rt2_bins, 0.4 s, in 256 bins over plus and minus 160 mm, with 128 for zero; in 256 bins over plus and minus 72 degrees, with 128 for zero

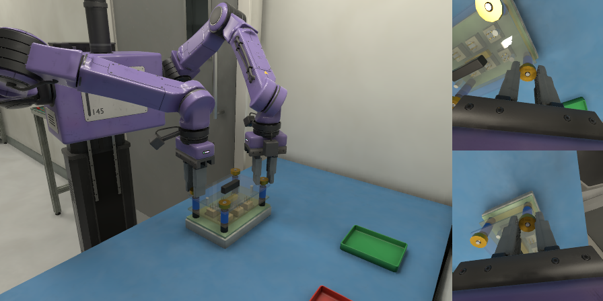R 503 18 111, 0 0 -100, -100 7 0, 26. L 569 187 111, 0 1 -100, 47 88 0, 27. Base. Camera 1050 -369 457, -70 62 -35, 66 75 1

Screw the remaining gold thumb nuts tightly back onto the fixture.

0 128 128 128 128 128 45 255 128 128 128 128 128 45 255 128 128 128
